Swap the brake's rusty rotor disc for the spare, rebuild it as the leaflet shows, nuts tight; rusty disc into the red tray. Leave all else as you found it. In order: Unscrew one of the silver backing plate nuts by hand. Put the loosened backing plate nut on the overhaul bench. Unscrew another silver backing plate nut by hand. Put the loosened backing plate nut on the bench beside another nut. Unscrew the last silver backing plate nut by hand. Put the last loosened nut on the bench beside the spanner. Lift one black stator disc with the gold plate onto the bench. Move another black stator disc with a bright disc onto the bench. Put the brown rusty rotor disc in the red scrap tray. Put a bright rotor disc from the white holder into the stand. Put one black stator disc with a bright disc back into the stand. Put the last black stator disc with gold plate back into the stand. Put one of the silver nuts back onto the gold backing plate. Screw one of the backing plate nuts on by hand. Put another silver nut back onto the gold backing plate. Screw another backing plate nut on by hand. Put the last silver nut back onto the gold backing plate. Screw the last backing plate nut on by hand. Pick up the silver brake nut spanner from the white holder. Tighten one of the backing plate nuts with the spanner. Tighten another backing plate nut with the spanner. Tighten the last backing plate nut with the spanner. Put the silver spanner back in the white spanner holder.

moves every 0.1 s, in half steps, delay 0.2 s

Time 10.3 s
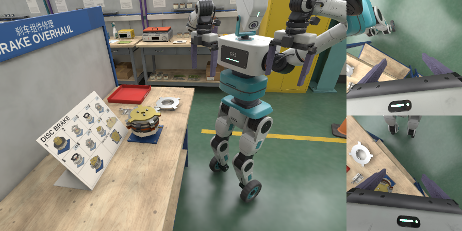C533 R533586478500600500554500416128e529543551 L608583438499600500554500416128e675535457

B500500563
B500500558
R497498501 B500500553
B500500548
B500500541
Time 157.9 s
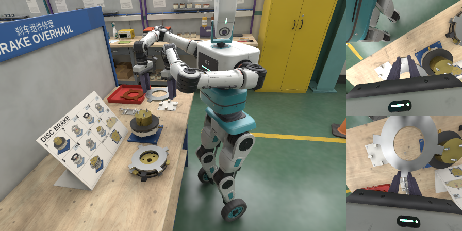C533 R451633529501600500449501414024e475562603 L493633505500600500449500414024e510577434

R501498503 B500500527
B500500512
R500498504 L498496503
hold
hold
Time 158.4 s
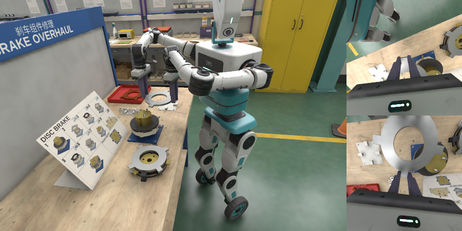C533 R451633516501600500459501409024e465562589 L495633496500600500459500409024e522577427

hold
R494498494500506500500 L490496485502506501500
R487498490500514500500 L479496469500514500500
R479498481500522500500 L460498449500522500500
R471498474499528502500 L447498432501530503500
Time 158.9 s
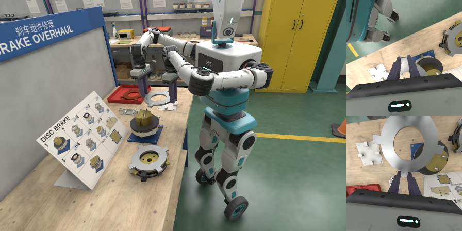C533 R450633516501600500455501410024e465562590 L493632494500600500455500411024e522577426

R467498465499536502500 L431498416501536503500
R465498461499542502500 L422498406500540500500
R469498461499540502500 L422498411500540500500
R474502464499534502500 L432504426499534502500e502500497
R481518473499526502500 L447518444499526502500e500504500
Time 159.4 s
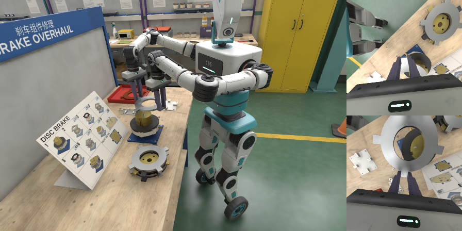C533 R441633508501600500429501429024e462562581 L475633474501600501429501429024e525579420

R488534481499518502500 L462534462499518502500e495510504
R493536492500510500500 L479536481499510502500
R499526497 L494526494
R502510501 L500510500
R502502501500500500500 L502500501
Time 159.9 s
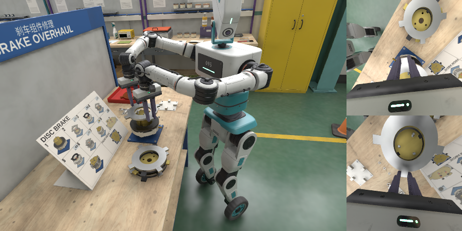C533 R437641502500600500417500444024e460565573 L464640462501600501417501444024e525583419

R502498501
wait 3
R502496501
Re501494498 L499496502
R502496501
hold
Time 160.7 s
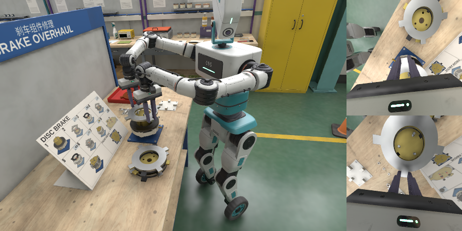C533 R438641502500600500417500444024e460565573 L465641462500600500417501444024e525583419

hold
R503500499 L500498500
R501504498 L502504501
R501508498 L502508501499498502500
R501508498 L500508500
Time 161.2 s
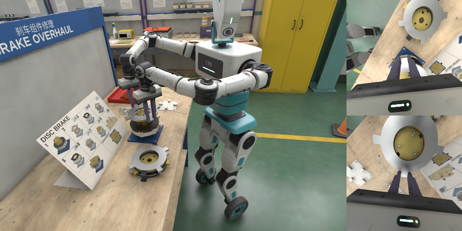C533 R438641502500600500417500444024e460564573 L465641462500600500417500444024e525583419

R503508499 L500508500
R502508501 L500508500
R502508501 L501508503
R502508501 L499508502
R503508499 L500508500
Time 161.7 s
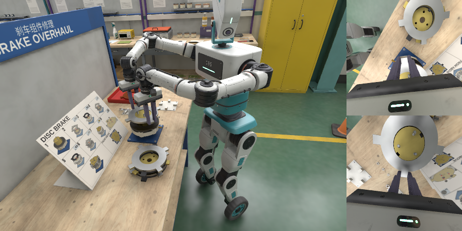C533 R438645502500600500418500443024e460566573 L465644462500600500417500444024e526585419

R501508498 L500508500
R501508498 L500508500
R502508501 L499508502
R502510501 L499508502
R502510501 L502508501
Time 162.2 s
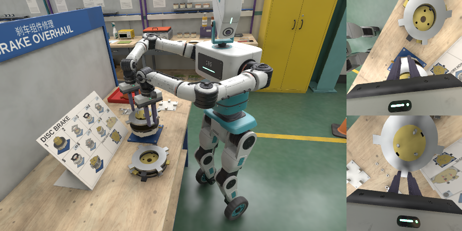C533 R437648502500600500418500443024e460567573 L465647462500600500418500443024e526586419

R503508499 L500508500
R502508501 L500508500
R502508501 L500508500
R500508500 L499508502
R500508500 L499508502
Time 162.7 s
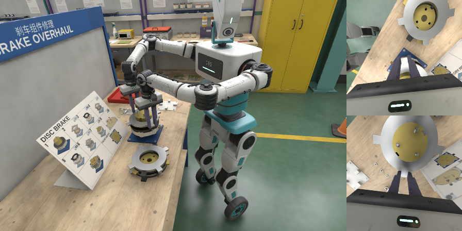C533 R438651502500600500418500443024e459568573 L465650462500600500417500444024e526588418

R503508499 L500508500
R503508499 L500508500
R503508499 L500508500
R502508501 L499508502
R502508501 L499508502
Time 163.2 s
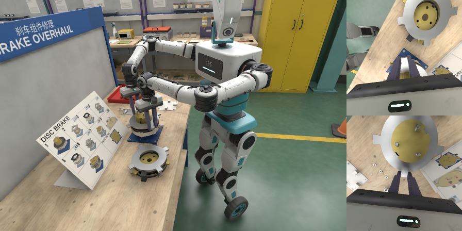C533 R438654502500600500418500443024e459570572 L465653462500600500417500444024e526589418

R503506499 L500506500
hold
hold
R500498500 L500496500
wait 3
R500500500500500500512 L500500500500500500512
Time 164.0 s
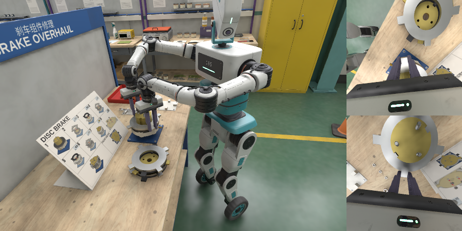C533 R437655502500600500418500443024e459571572 L465655462500600500418500443024e526590419

hold
hold
hold
hold
hold
R502492501 L500492500
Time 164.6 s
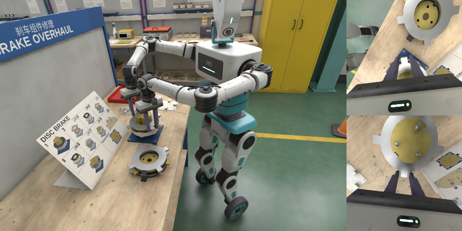C533 R437655502500600500418500443036e459571572 L465655462500600500418500443036e526590419

R501472503 L501474498
R500446500 L502446497
R502418497500502500500 L502416492500502500500
R510406483500508500500 L500406472500510500500
R527424453501520498500 L496424435500522500500
R543454421501532498500e511466430 L493454404501532498500
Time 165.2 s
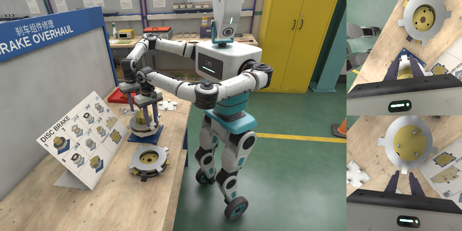C533 R438644502500600500417500444036e460566573 L465644462500600500417500444036e526585418

R554480399500540500500 L489482383501538498500e526486467
R559494391500544500500 L487496375500542500500e525490468
R562502390500544500500 L488500373497544501500
R562504390500544500500 L488502373497546501500
R562504390500544500500 L485504374499546502500
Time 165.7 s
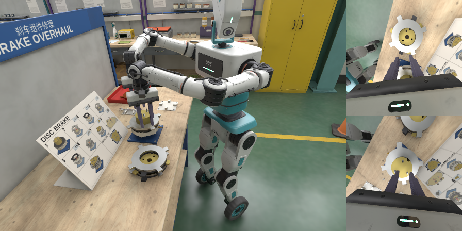C533 R449632481500600500404500471036e463558554 L462632436501600501404501471036e532579411

R560518393497542501500 L487518379499542502500
R552548406497538501500 L490548394499538502500
R539580428497530501500 L491580421497530501500
R520602458499516502500 L493604457497518501500
R505602484500506500500 L495604485497508501500
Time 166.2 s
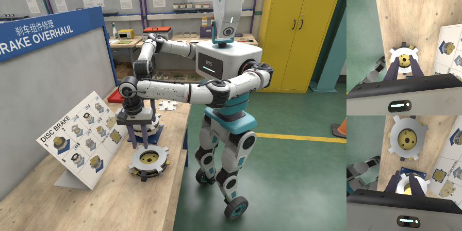C533 R465638452500600500401500510036e472562526 L459637403500600501400500510036e533581409

R500576496 L498578499
R498546499497500501500 L498546503
R498520499 L499520502e501500498
R499506502 Le498492499
hold
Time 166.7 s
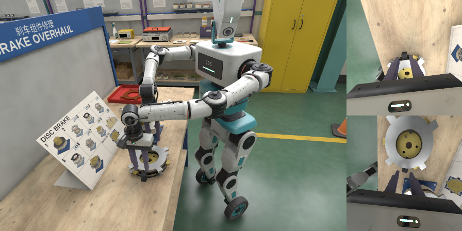C533 R468660446500600500402500518036e474575519 L458660398500600500402500518036e532591410

hold
hold
hold
R498500499
L500502500
hold
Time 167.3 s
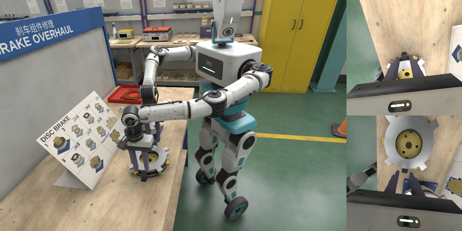C533 R467660446500600499402500518036e474574519 L458660398500600500402500518036e532591410

hold
hold
R499514502 L500512500
R499528502503498499500 L503526499
R498534499 L502534501501500498500
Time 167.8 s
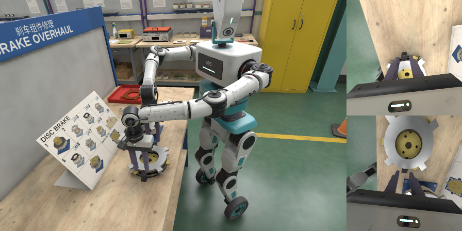C533 R467661446500600499402500518036e474575519 L458661398500600500402500518036e532591410

R499532497500500500500 L500532500
R498528499 L499528502
R498522499 L501520503
R501512498 L501510503
L500504500
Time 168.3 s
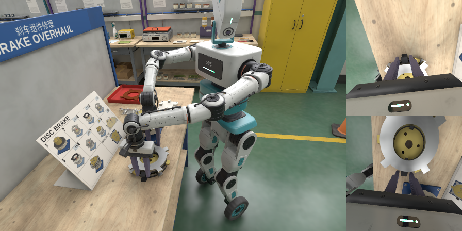C533 R467669446501600500402500518036e474580517 L458669398501600500402501518036e532595411

hold
R498498499500500500464 L499500502500500500464
hold
R500500500 L500500500
hold
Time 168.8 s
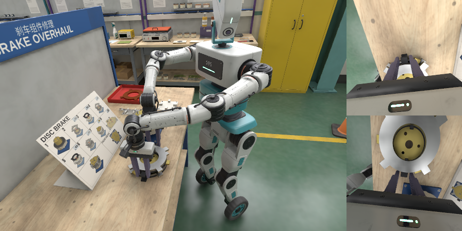C533 R467669445500600500402500518036e474581517 L458669398501600500402501518036e532596411

hold
hold
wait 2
R500488500e502486501 L500488500
R500474500 L500474500
R500456500 L501454498
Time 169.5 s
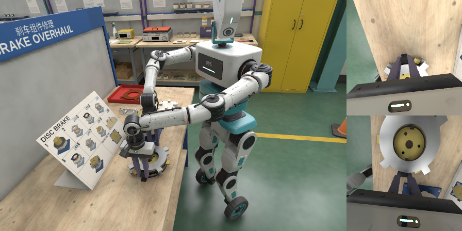C533 R467669445501600500402501518024e474581517 L458669398501600500402501518024e532596411

R502444501 L502446501
R500452500 L500450500
R500468500 L500468500
R500484500 L500482500
hold
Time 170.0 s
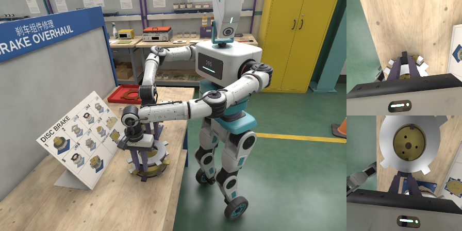C533 R467659445500600500402500517024e474575518 L458659398501600500402501518024e532591410

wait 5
R502496504
hold
R502496501 L502494501
hold
R502494501 L502492501
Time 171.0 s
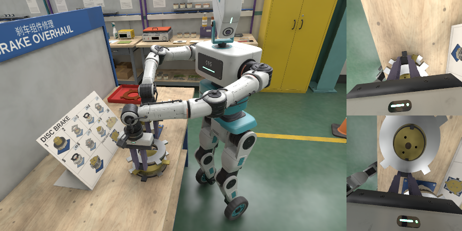C533 R467658445501600500402500518024e474573518 L458658398501600500402501518024e532590410

R501482503 L502480501
R501466503 L502464501502500501500
R501444503 L502442501
R499426506 L500424504
R497414521 L495412520
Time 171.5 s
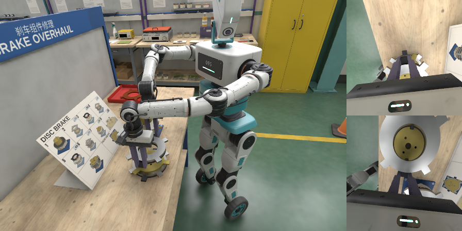C533 R467654445500600500402500518024e474572519 L458654398501600500402501518024e532589409

R493414540 L493412540
R488432565 L488430565
R485456586e470456584 L483454585e485476521
R481478600e468466595 L479478599500502500500e482486527
R480490606e471478599 L478490605e479494532
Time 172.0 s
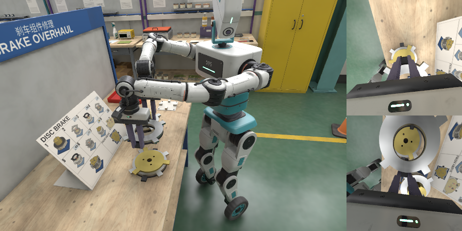C533 R465634456500600500402500518024e472560528 L456634409501600500402500518024e530580412

R479496608e474486601 L477496607e476498542
R479496608e481492600 L477496607e472498544
R480496606503502499500e488496597 L478496605e473498551
R482498603e494500594 L480498602e473498554
R483500589e499504581 L481500588e477498551
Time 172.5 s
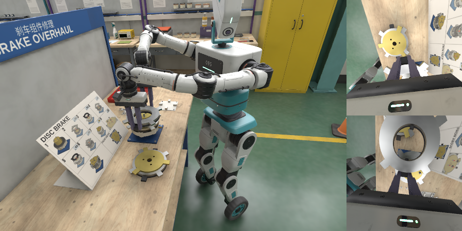C533 R459633487500600499402500518024e464554562 L450632440501600500402501518024e522578426

R486504573e502506564 L484504572
R490518552e500512544 L489520551
R495532536e497516529 L493534535
R498534520e496514511 L496534519
R500526507e496510500 L499526506
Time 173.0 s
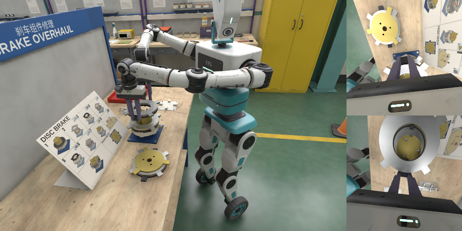C533 R456637505500600499402500518024e464557579 L447637458501600500402501518024e518580437

R502512501503500499500e497504494 L500510500
Re499500495
R502496501 L500496500
hold
hold
R502502501 L500500500
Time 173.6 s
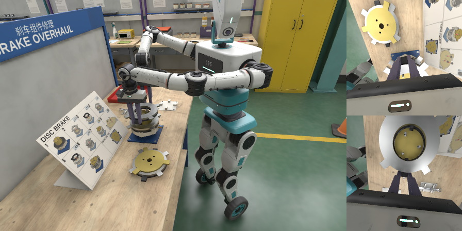C533 R455641506500600500402500518024e463558579 L447641459501600501402501518024e518582437

R501506503 L502504501
R501508503 L502506501
R500508500 L500506500
R502508501 L500506500
R502508501 L500506500
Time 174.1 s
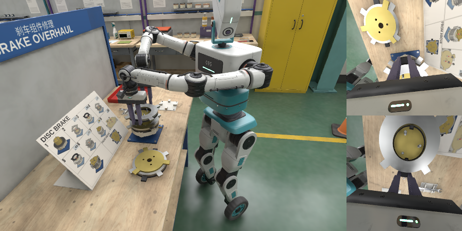C533 R455643506500600500402500518024e463559579 L447643459501600501402501518024e518583436

R502506501 L502506501
R502508501 L500506500
R502508501 L500508500
R502508501 L500508500
R502508501 L500506500
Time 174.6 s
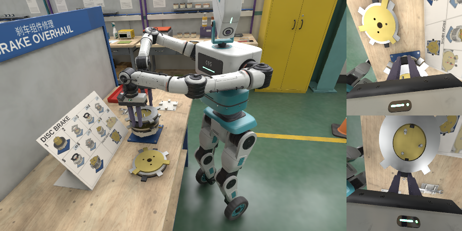C533 R455646506500600500402500519024e463560579 L446646459501600501402501519024e518584436

R502506501 L500506500
R502506501 L502506501
R502508501 L503506499
R502508501 L500508500
R502508501 L500508500
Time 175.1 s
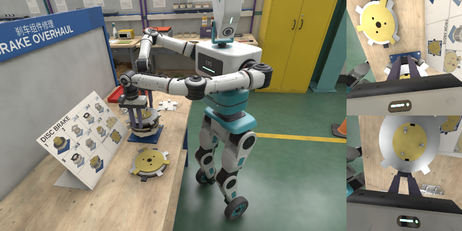C533 R455649506500600500402500518024e462561578 L447649459501600501402501518024e518586436

R500508500 L500506500
R500508500 L500506500
R502506501 L500506500
R502506501 L502504501
hold
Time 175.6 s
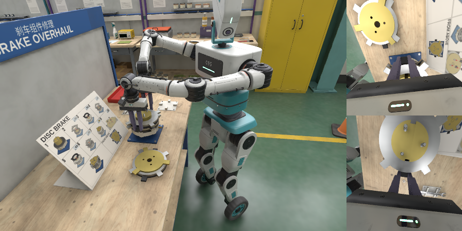C533 R455652506500600500402500518024e461563578 L446652459501600501402501518024e518588436

L500500500
hold
hold
R500496500 L500496500
hold
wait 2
